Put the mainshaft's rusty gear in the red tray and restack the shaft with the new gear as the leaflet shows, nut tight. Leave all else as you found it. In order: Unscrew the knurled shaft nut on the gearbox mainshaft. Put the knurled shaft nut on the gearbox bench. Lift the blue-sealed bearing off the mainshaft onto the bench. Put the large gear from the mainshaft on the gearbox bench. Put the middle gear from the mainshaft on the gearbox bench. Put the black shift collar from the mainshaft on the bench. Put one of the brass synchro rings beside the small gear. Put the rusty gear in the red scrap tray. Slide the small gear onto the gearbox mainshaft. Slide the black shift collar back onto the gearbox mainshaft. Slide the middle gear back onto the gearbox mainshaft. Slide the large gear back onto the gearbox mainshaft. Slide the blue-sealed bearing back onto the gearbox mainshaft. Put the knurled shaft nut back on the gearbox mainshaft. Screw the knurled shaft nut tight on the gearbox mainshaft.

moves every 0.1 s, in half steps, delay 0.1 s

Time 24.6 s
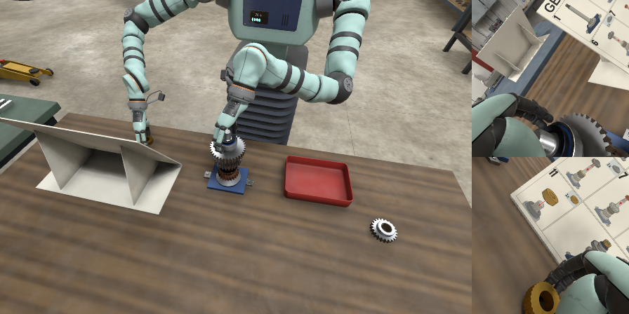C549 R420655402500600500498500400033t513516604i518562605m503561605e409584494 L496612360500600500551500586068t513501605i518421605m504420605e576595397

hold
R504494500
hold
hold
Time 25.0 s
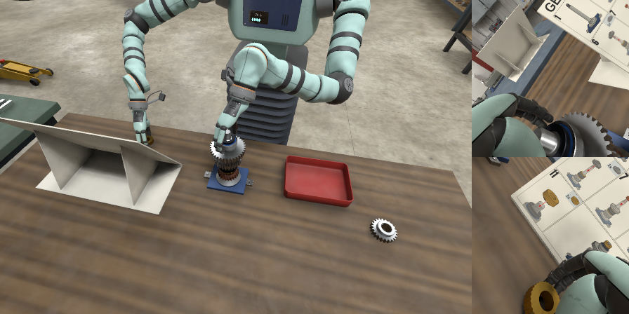C549 R421654402500600500498500400033t513516604i518562605m503561605e409585493 L497612360500600500551500586068t513501605i518421605m504420605e576595397

Rt501518496i499488497m501494498 Li500501500m500501500
Rt501509499i499494499m501497499 Lt500494500i500507500m500506500
Rt500499500i501500500m499500500 Lt500488500i500512500m500512500
Ri500501500m500501500 Lt500488500i500513500m500512500
Rt500499500i500502500m500502500 Lt500489500i500512500m500512500
Rt500499500i500502500m500502500 Lt500501500i500501500m500501500
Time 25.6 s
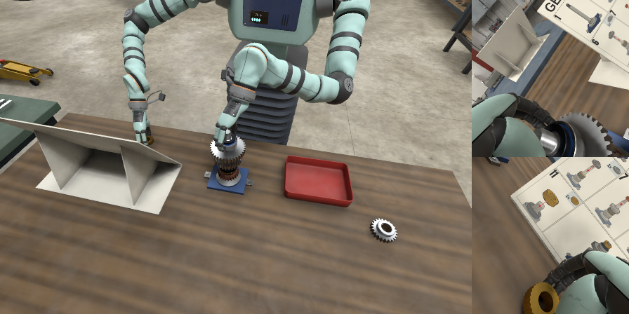C549 R421654402500600500498500400036t513514604i518563605m503562605e409585493 L497612360500600500551500586050t513492605i518430605m504430605e576595397

Rt500497500i500503500m500503500 Lt500490499i500506499m500502499
Rt500491500i500509500m500509500 Lt501479497i499512498m500505498
Rt500491500i500510500m500510500 Lt502473495i499517497m500508498
hold
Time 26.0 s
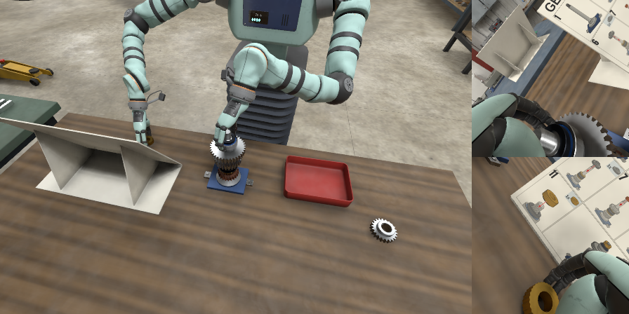C549 R421654402500600500498500400052t512507605i518571605m503571605e409585494 L497612360500600500551500586047t513490604i518431605m503431605e576595397

R502498500 Lt502473494i499519497m500510498
hold
hold
R502484502 L504488500m501510498
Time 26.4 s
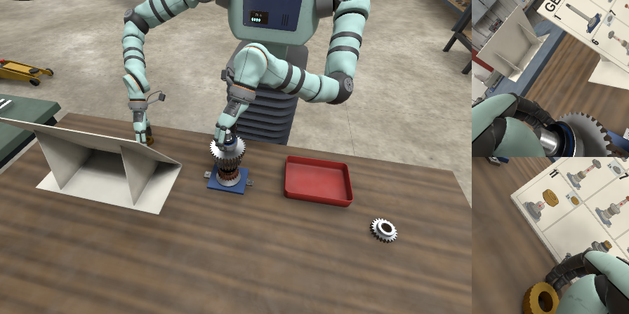C549 R421655402500600500498500400058t512504605i518574605m503574605e409585493 L497612360500600500551500586046t513490604i518431605m503431605e576595397

R500468502 L504474500
R498446500 L504456502
R500424498 L504440502
R509410493 L506440503
